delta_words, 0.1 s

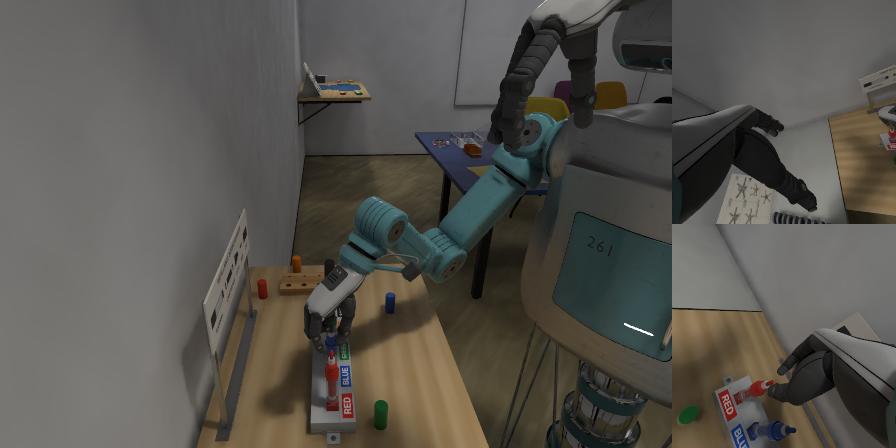R -12 487 559, -1 100 0, -86 -1 -50, 9, tips 15 29 125, 15 63 126, 6 43 74. L 189 82 382, 0 100 0, 85 0 53, 96, tips 15 12 123, 21 -106 124, 4 -106 125. Base. Camera 1465, 0 43 90, 100 1 0

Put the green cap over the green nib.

R right 1 tipaway 0 close 2t500502500i500500500m500500500 L right 0 B500500500
